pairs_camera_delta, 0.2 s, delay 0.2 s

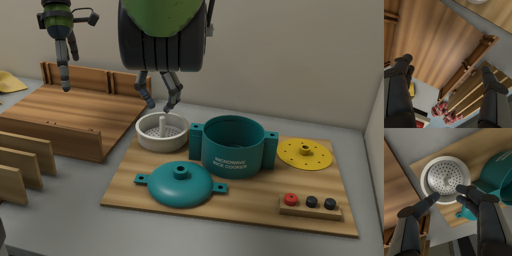R -77 -58 911, 9 88 47, 90 13 -43, 30, tips 0 -24 146, 12 23 147, -12 23 147. L -288 -137 887, -1 81 59, 18 58 -79, 126, tips 0 75 145, 12 -74 147, -12 -74 147. Base. Camera 1340, 3 -85 -52

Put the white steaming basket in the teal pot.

R: position x=+0 y=+1 z=+0 grip=-5 thumb thumb_x=+0 thumb_y=+4 thumb_z=+0 index index_x=+0 index_y=-4 index_z=+0 middle middle_x=+0 middle_y=-4 middle_z=+0 | L: position x=+0 y=+0 z=-2 rotation rx=+0.1 ry=+0.0 rz=+0.0 | base forward=+0 left=+0 turn_left=+0.0
